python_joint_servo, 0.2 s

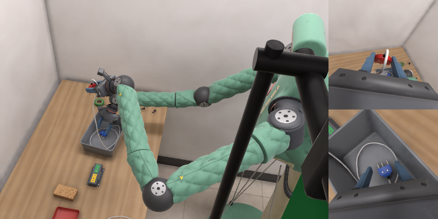R joints 43 -2 -22 44 41 -64 122, 996 31 59, 22 50 -84, 92 -39 1, 64. L joints 74 50 -71 109 37 -57 -126, 929 214 565, 84 -19 -50, -21 -98 0, 45. Torso joints 944. Camera 277 1291 1675, 19 -68 -71, -94 -34 7
right.servo_j([0.751, -0.031, -0.393, 0.764, 0.724, -1.123, 2.132])
right.gripper.move(0.064)
left.servo_j([1.288, 0.875, -1.236, 1.895, 0.639, -1.003, -2.203])
left.gripper.move(0.045)
torso.move(0.944)

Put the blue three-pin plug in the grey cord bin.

right.servo_j([0.696, 0.015, -0.384, 0.948, 0.747, -1.177, 2.213])
left.servo_j([1.303, 0.784, -1.248, 1.843, 0.614, -1.050, -2.183])
left.gripper.move(0.035)
